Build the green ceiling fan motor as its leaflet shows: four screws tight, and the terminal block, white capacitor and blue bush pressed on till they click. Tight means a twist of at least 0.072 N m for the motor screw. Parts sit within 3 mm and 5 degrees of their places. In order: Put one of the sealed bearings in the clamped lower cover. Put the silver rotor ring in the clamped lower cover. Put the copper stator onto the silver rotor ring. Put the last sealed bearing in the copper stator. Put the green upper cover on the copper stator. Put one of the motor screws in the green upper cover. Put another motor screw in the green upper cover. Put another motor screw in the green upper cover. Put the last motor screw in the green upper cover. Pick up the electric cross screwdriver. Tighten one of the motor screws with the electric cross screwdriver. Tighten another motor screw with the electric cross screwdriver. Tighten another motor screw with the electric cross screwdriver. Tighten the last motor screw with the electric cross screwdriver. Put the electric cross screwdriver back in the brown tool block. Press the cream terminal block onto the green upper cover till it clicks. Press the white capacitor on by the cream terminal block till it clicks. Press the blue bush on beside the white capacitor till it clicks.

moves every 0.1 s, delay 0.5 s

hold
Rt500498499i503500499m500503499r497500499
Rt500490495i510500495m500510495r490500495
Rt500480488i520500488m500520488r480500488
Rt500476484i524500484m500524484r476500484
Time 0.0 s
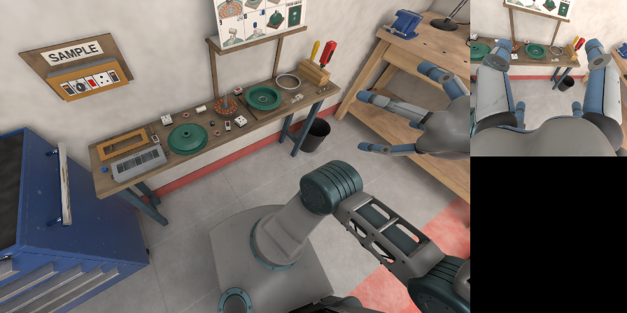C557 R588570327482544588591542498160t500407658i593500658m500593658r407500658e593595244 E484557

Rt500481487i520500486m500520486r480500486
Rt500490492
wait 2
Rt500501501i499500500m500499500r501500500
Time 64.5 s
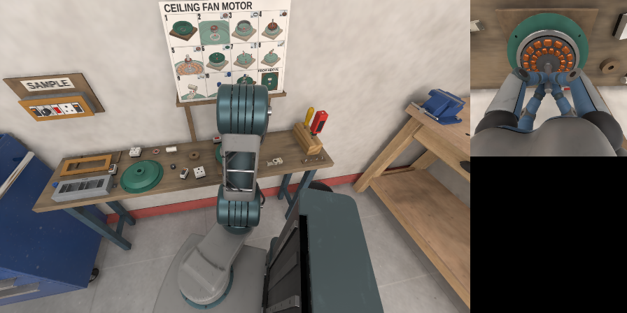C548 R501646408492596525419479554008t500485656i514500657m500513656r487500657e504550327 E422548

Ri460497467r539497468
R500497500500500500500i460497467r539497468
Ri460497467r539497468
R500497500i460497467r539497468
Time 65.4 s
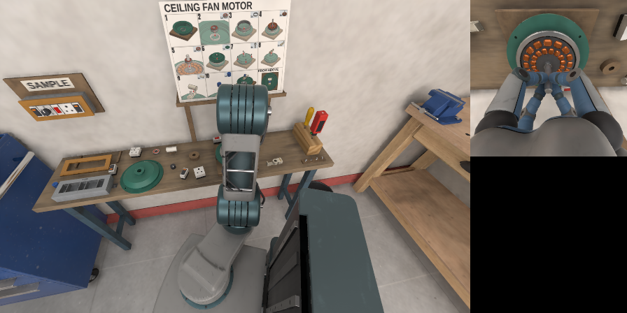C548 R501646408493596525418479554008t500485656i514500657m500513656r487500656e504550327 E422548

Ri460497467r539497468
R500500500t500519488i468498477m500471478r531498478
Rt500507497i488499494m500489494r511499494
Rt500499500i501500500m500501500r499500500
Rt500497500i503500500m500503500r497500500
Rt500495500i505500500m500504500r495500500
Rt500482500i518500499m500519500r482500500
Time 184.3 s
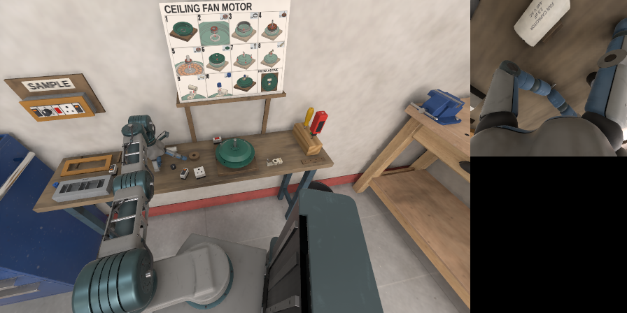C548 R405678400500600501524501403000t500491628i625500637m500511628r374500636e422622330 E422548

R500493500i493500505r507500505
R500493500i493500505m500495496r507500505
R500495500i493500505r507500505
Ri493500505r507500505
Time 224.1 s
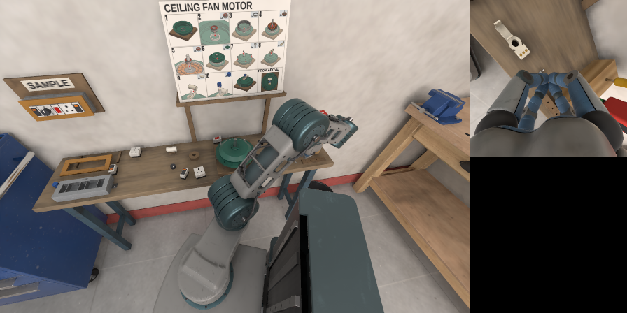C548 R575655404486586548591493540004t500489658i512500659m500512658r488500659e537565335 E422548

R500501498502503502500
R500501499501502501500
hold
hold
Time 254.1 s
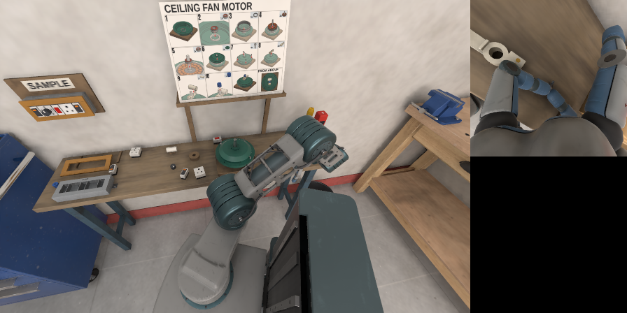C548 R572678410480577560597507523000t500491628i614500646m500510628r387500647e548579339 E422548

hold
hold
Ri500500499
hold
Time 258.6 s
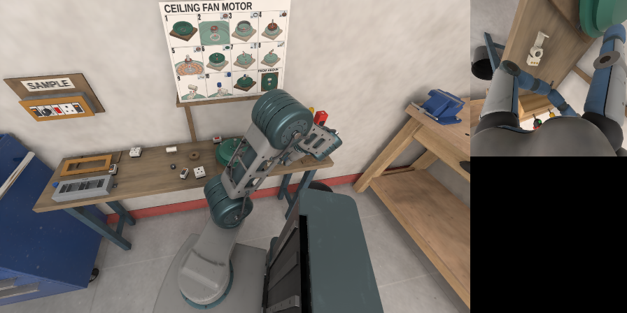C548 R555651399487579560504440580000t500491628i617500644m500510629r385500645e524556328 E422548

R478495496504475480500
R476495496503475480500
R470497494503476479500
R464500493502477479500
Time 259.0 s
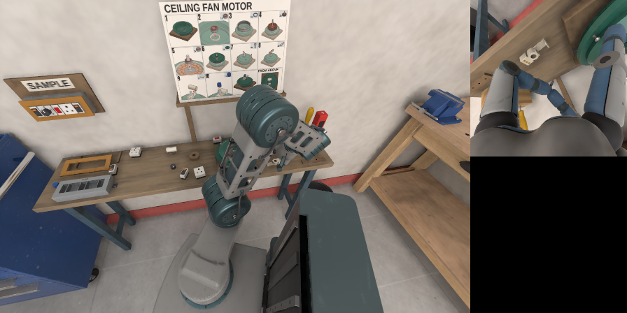C548 R547649397488579560459441569000t500491628i617500644m500510629r385500645e515553326 E422548

R462502492502479479500
R464502493501481480500e454499495
R464502493501483481500e448500501
R461503493501484482500e446500501
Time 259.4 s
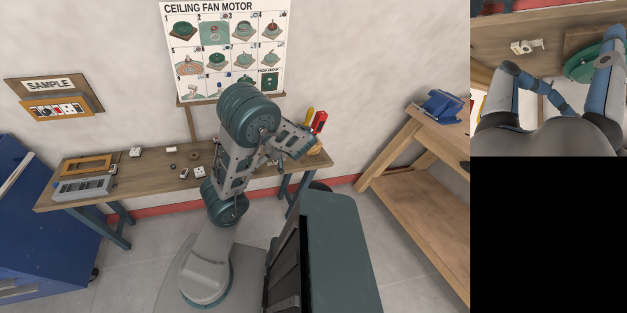C548 R537647396489579560422456544000t500491628i617500644m500510629r385500645e506550323 E422548

R458504493501492485500e445500495
R452506495500503491500e442500486
R448507497499512495500e444500479
R450507498499516498500e452501476
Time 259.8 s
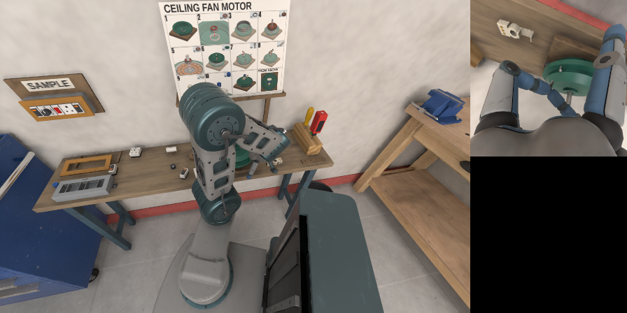C548 R522647393495579561403481517000t500491628i617500644m500510629r385500645e489548319 E422548

R460510501500515499500e469502484
R473516505500512500500e486503498
R485518507500507500500e498505509
R493515506
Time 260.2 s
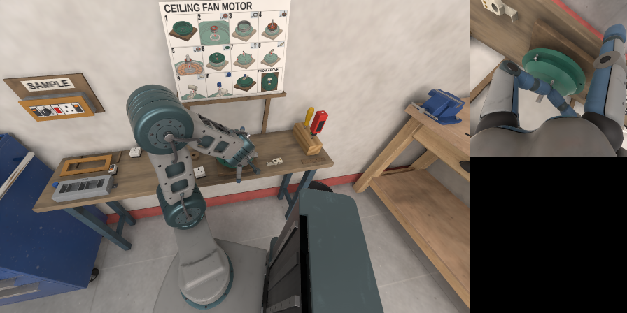C548 R504650390506579561401499511000t500491628i617500644m500510629r385500645e467548317 E422548

R498509504
R500504502
hold
hold
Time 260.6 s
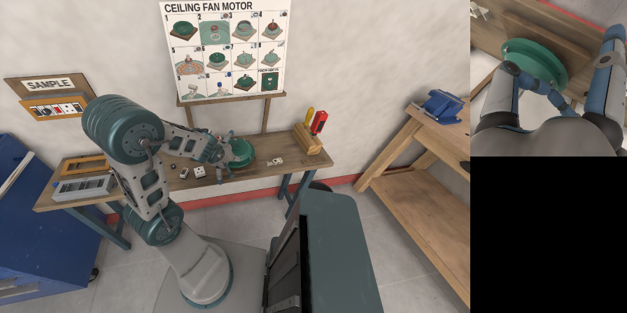C548 R490655391518579559404500529000t500491628i617500644m500510629r385500645e454549312 E422548

hold
hold
hold
hold
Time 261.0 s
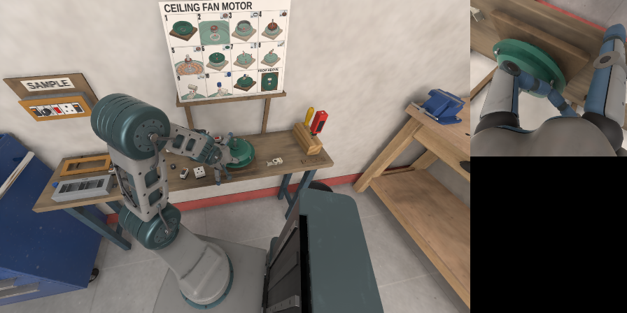C548 R489658392518579559405500530000t500491628i617500644m500510629r385500645e455550315 E422548

R500501500
R499502499
R499502499
R500502500e499502500
R500502500e499503500
R500502500e499503500
R500502500
hold
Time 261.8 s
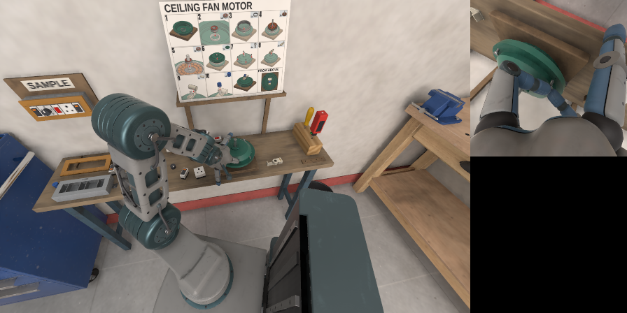C548 R489659392518579559405500530000t500491628i617500644m500510629r385500645e455550315 E422548

R500501500
R500501500
hold
hold
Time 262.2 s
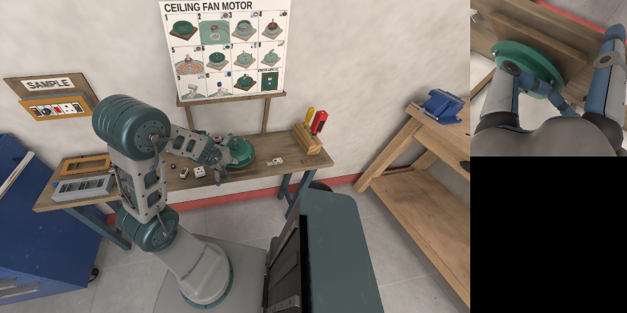C548 R489659392518579559405500530000t500491628i617500644m500510629r385500645e455551315 E422548

hold
hold
hold
R500499500
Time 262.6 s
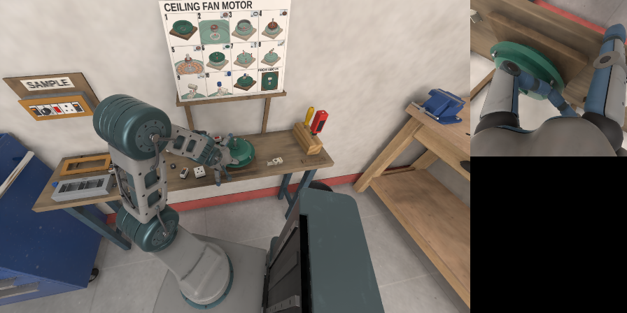C548 R489660392518579559405500530000t500491628i617500644m500510629r385500645e455551316 E422548

hold
hold
R499499501
Re498502498
R500501500
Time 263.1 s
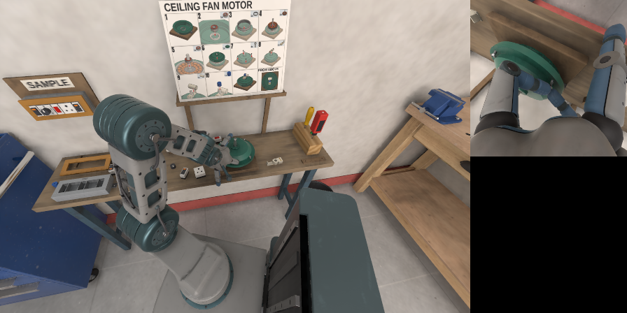C548 R489660392518579559405500530000t500491628i617500644m500510629r385500645e455551316 E422548

hold
R500501500
R500501500
hold
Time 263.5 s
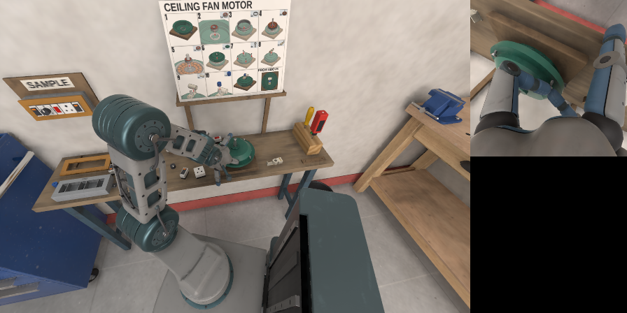C548 R488659392518579559405500530000t500491628i617500644m500510629r385500645e455551315 E422548

hold
hold
hold
hold
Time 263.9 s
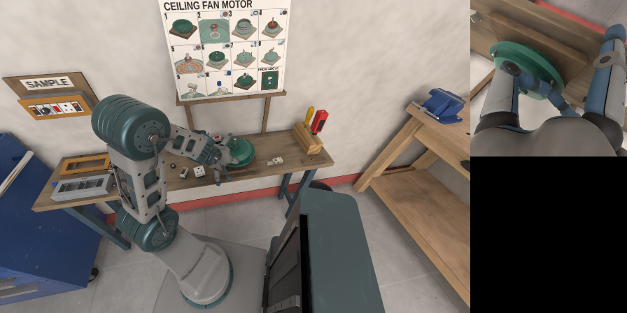C548 R488659392518579559405500530000t500491628i617500644m500510629r385500645e455551315 E422548

hold
R500501500
R500502500
R500502500
R500502500
Re500503497
R500501500
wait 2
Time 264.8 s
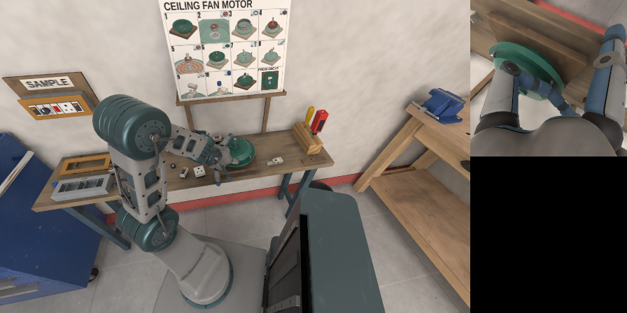C548 R488660392518579559405500530000t500491628i617500644m500510629r385500645e455551316 E422548

hold
hold
Rt500501499i501500499m500498498r498500499
Rt500500501i499500500m500499500r501500500
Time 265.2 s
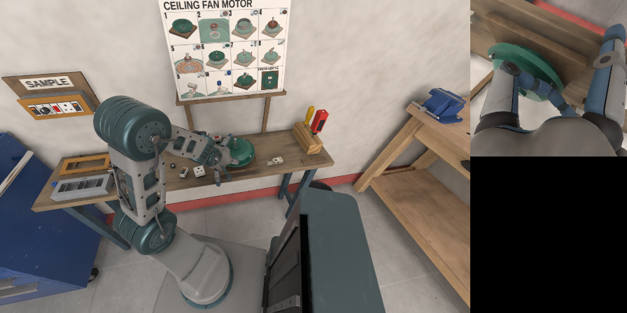C548 R488660392518579559405500530000t500491628i617500644m500510629r385500645e455552316 E422548

Rt500498500i500500501m500502500r501500500
Rt500495500m500505500
Rt500489499i502500498m500510499r497500498
Ri504500496r495500497
Rt500494499i506500495m500505499r493500495
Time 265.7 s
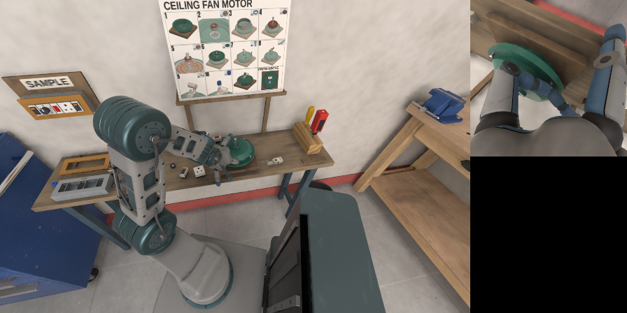C548 R488660392518579559405500530000t500491628i617500644m500510629r383500645e455552315 E422548

Rr495500495
Ri504500497r496500496
hold
hold
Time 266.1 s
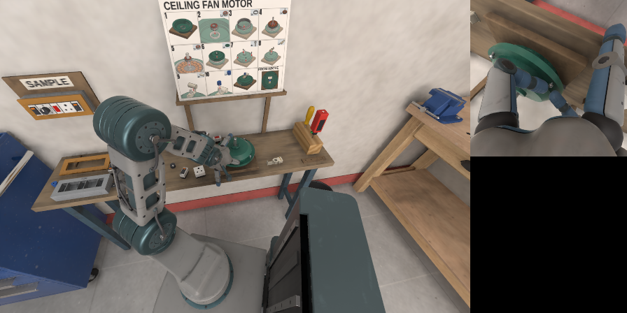C548 R489660392518579559405500530014t500484628i618500644m500516629r383500644e455552315 E422548

R499493497i501500499
R498483495500502501500
R498471493500505504500
R499464493499509507500
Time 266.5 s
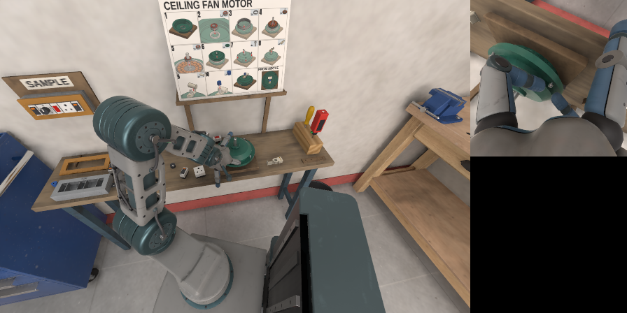C548 R489660392518579559405500530020t500480627i623500639m500519628r377500639e455552315 E422548

R504468494499514511500
R508477496500518514500
R513486498500522517500
R516490498500524519500
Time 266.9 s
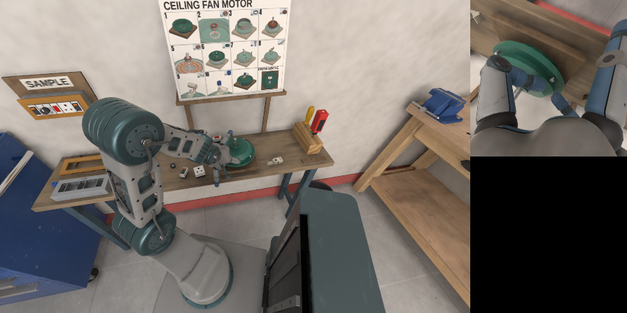C548 R488655391519579559405499532020t500480627i624500638m500519628r377500638e453550312 E422548

R517493498500525520500
R518493498500526520500
R517493498500526520500
R517492497500526520500
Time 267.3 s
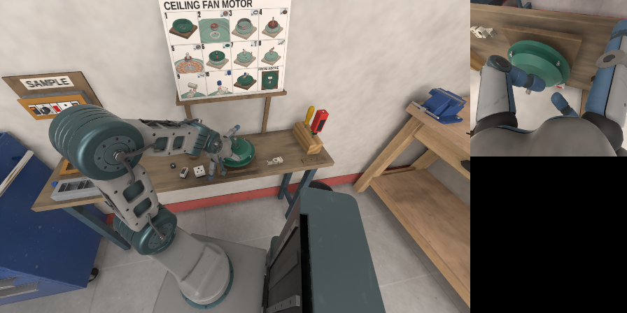C548 R490644388517582555416484551021t500480627i624500638m500519628r377500638e448548303 E422548

R517493497500525520500
R516493498500524520500
R515494498500521517500
R512495498500518514500
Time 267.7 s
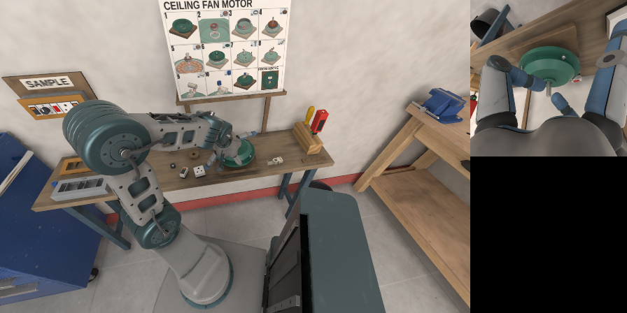C548 R497640387513586549448464577021t500480627i624500638m500519628r377500638e450548306 E422548

R509496499500514511500
R507497499500510508500
R505499499500506505500
R502499500501503503500
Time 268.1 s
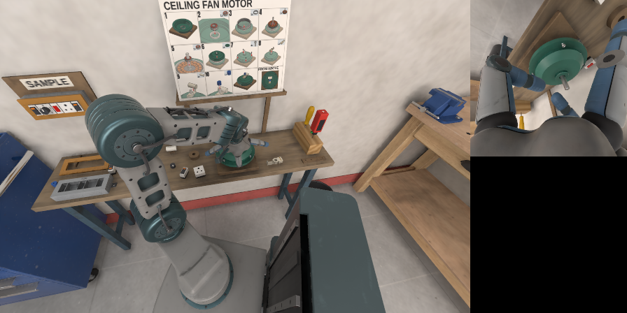C548 R503637386505589546491455589021t500480627i624500638m500519628r377500638e455548310 E422548

hold
hold
R500500500500500500500
hold
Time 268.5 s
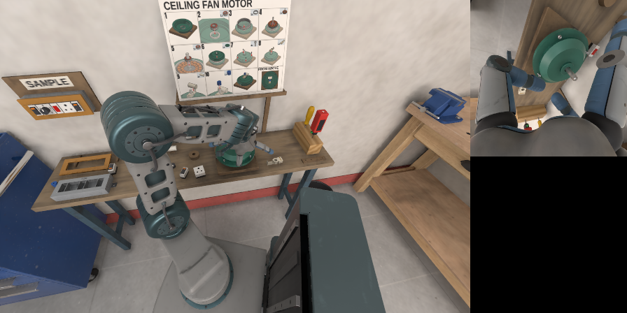C548 R507636385501589545514455588021t500480627i624500638m500519628r377500638e459549313 E422548

hold
Rt500497505m500504504
Rt500477521m500524520
Rt500445527i499500500m500564526r501500500
Rt500416512i498500501m500586513r502500501
Rt500422492m500576496
Rt500452484m500546486
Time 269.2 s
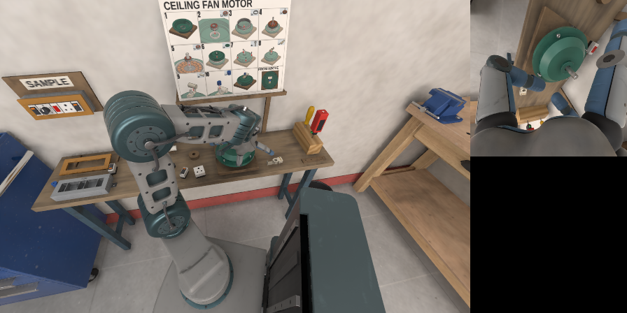C548 R507636386500589546517455588021t500480627i624500638m500520628r377500638e460549313 E422548

Rt500481489m500524487
hold
hold
B496500500
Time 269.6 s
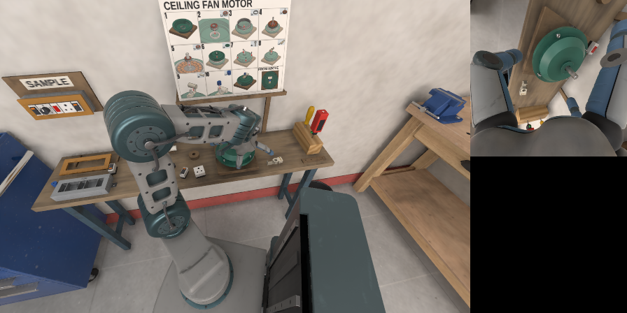C548 R507636386500589546516455588156t500411654i622500639m500586655r378500639e460549313 E422548

B484500500
B469500500
R503500499 B456500499
B449500499
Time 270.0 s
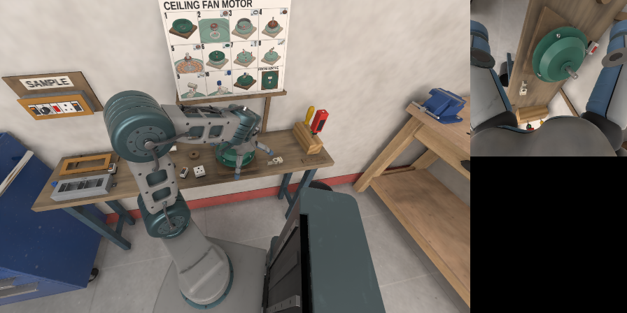C548 R507636386500589546516455588160t500379640i622500639m500621640r379500639e460549313 E422548

B449500499
B455500500
B466500500
B481500500
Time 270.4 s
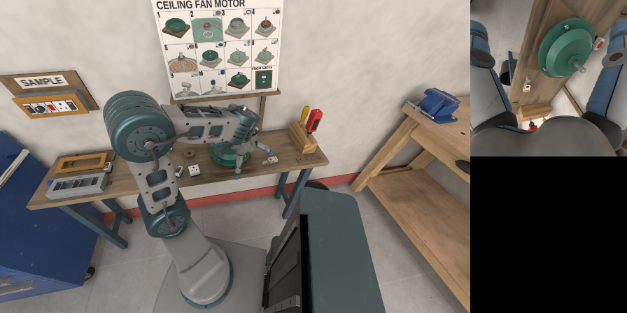C548 R507636386500589546516455588160t500379640i622500639m500622639r379500640e457549313 E422548

B491500498
B488500493
B477500485
B465501477
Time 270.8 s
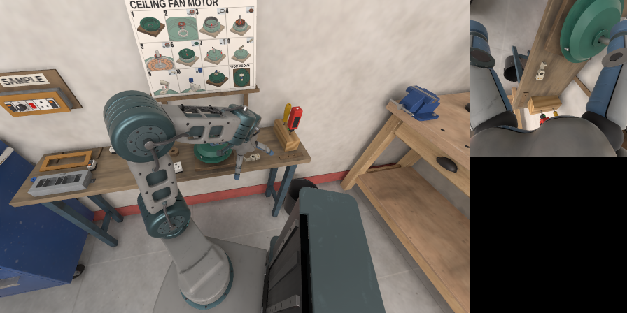C548 R507636386499589546516455588160t500379640i622500639m500622639r379500640e457549314 E422548

B455501471
B447502467
R502500499 B441502463
B437502461
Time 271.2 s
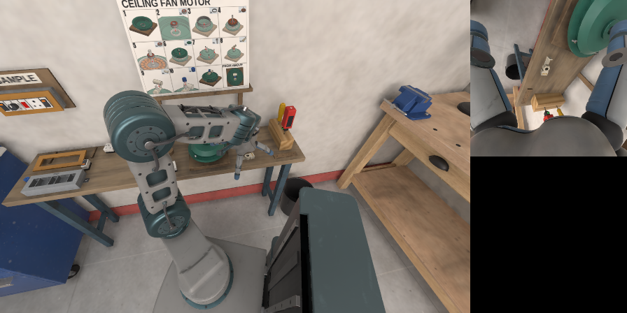C548 R507636386500589546516455588160t500379640i622500639m500622639r379500640e459549313 E422548

B435503461
B435503459
B438502462
B444502467
